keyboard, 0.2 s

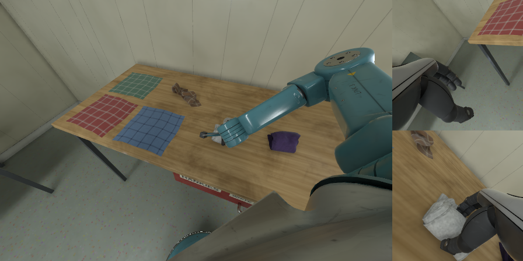R 127 489 376, 4 99 11, 31 -12 94, 55, tips 15 11 125, 21 81 126, 4 82 126. L -537 361 124, 1 100 0, 71 -1 -70, 50, tips 15 -14 124, 21 -79 125, 4 -79 125. Base. Head -28 50. Camera 1314, 0 77 64, 100 0 0

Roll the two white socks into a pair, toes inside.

R> a1 r1 s2 x11 thumb 0 8 0 index 0 -3 0 middle 0 -3 0
